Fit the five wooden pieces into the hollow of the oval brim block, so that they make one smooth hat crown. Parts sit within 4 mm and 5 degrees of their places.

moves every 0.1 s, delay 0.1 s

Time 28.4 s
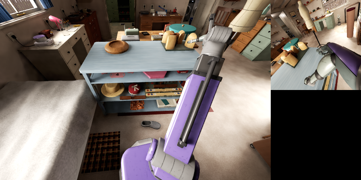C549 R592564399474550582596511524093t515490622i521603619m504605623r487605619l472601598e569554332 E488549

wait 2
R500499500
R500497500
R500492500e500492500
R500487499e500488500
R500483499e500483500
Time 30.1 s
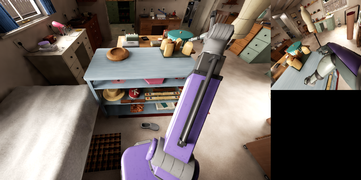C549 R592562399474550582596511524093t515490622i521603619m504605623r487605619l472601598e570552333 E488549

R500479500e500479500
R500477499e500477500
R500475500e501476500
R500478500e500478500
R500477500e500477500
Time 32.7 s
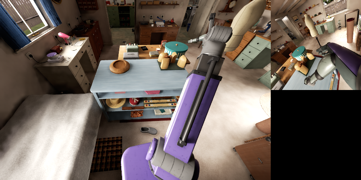C549 R592564399474550582596511524093t515490622i521603619m504605623r487605619l472601598e570554333 E488549

B503474514
B504467517
B505461520
B506454524
B507449527
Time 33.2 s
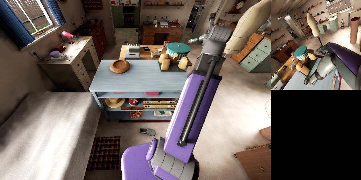C549 R592564399474550582596511524093t515490622i521603619m504605623r487605619l472601598e571554334 E488549

B508443530
B508439531
B508434534
B509432536
B510429537
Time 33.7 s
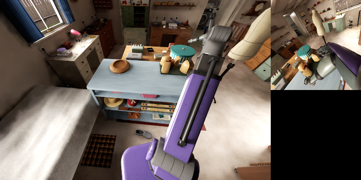C549 R592564400474550582596511524093t515490622i521603619m504605623r487605619l472601598e572554334 E488549

B510428537
B510426538
B510426539
B510426539
B510427538
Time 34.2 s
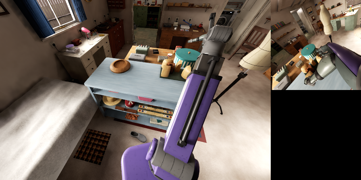C549 R592564400474550582596511524093t515490622i521603619m504605623r487605619l472601598e569554333 E488549

B510429537
B510432536
B509436534
B508440531
B507445529
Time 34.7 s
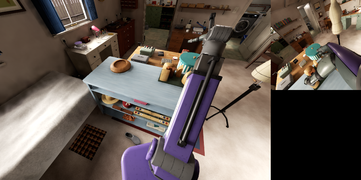C549 R592564399474550582596512524093t515490622i521603619m504605623r487605619l472601598e571554334 E488549

B506450526
B505454524
B505461520
B504467517
B503475513
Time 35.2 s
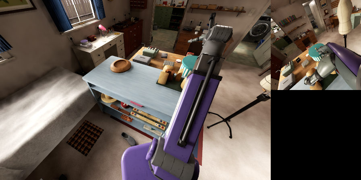C549 R592564400474550582596512524093t515490622i521603619m504605623r487605619l472601598e570554333 E488549

B502482509
B501489506
hold
hold
hold
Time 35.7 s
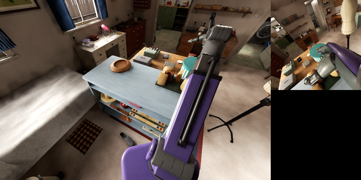C549 R592564399474550582596512524093t515490622i521603619m504605623r487605619l472601598e569554332 E488549

hold
hold
hold
Ri499500500m500491501r500497501
Ri497500500m500472498r500478503l501490505
Ri495500500m501447483r501450493l503466506
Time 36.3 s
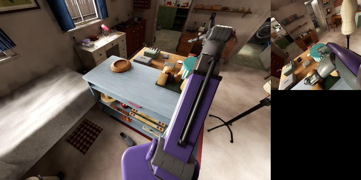C549 R592564399474550582596511524093t515490622i520603619m504594624r487599621l472599600e569554332 E488549

Rm502444468r503435467l507442491
Ri497500500m502462468r503452460l508446473
Rr502479469l506466468
Rm501495491r501494485l504487478
Rr501498494l502498493
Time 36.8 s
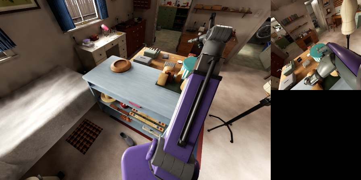C549 R592564399474550582596511524065t515490622i515603619m506537589r491533582l481533575e569554332 E488549

R500504503498499498500t500503500i500498501m500499498r501498496l502499496
R498519512491497494500t500506500i500495502
R496534522483494489500t500509500i500492502r500499498
R494545530477492486500t500510500i500491503
R494549533475491484500t500511500i500491502
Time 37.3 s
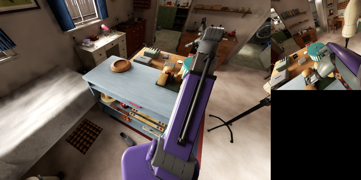C549 R591576407476569568596504529052t515499622i516595621m506536587r491531579l482532571e569558343 E488549

R494553534474490483500t500511500i500493502
R493553534474490483500t500511500i500492501
R493552533475490483500t500508500i500491501
R492553534475489483500t500506500i500490501
R493553534474488484500t500504500i500489500
